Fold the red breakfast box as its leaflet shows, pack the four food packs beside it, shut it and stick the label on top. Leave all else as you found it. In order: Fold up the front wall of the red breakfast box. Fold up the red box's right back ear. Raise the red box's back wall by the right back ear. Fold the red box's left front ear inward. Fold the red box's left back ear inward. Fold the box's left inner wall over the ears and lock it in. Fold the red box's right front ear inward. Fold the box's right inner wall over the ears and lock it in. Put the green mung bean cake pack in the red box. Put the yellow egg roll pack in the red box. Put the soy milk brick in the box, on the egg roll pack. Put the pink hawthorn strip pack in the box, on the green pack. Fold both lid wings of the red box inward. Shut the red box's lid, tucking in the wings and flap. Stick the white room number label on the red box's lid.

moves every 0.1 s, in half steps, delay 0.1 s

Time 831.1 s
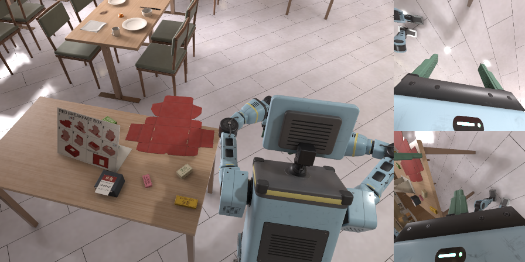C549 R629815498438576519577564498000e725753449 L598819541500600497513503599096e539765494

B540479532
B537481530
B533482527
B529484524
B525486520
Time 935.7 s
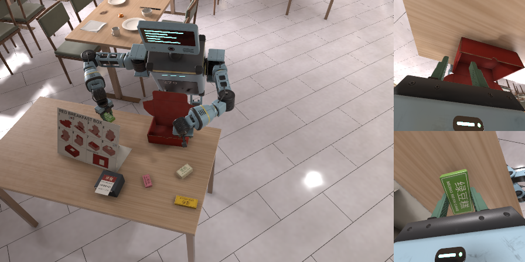C549 R350836582500600500561500579050e322768652 L481813523506590544401500512050e540764545

R500500500
R500496500
R500474500
R505450498500498500500
R526442494500484500500
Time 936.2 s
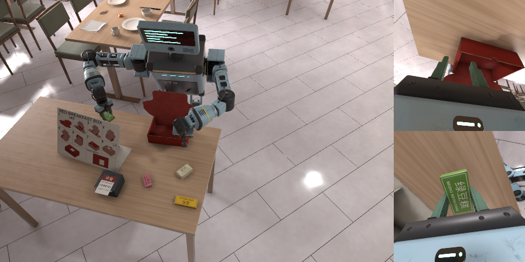C549 R350830582500600500560500580050e322768653 L481813523506590544401500512050e540764545

R550448484501468498500
R579468477501452498500
R598486472500440500500
R605494471500434500500e505506395
R608496471501432498500e510500391
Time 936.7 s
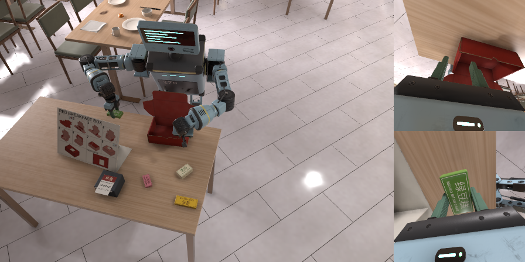C549 R372823576500600500517500599050e322769634 L481813523506590544401500512050e539764545

R608496471501434498500e520498385
R607496472500434500500e531500382
R607494472498434499500e544500383
R608494471499434497500e558500383
R608496471501434498500e565500387
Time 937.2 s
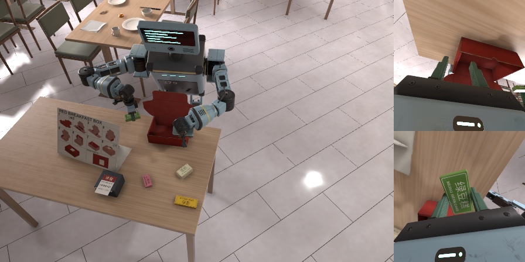C549 R401821568500600500455500589050e333769601 L481813523506590544401500512050e539763545

R607496472500434500500e573500394
R607494472498434499500e581498403
R607494472499434497500e590498413
R607496472501434498500e591498422
R602500472500436500500e592500432
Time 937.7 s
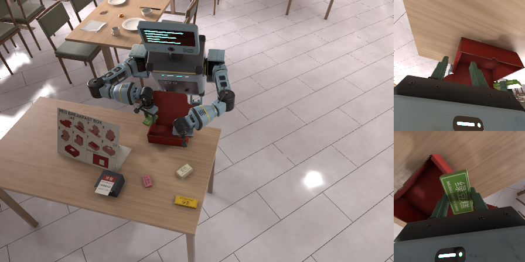C549 R431820560500600501410500544050e356768575 L481813523506590544401500512050e540764545

R585516479498448499500e577508451
R562536484498462499500
R531562490499480497500
R508582498501494498500
R497582501500500500500
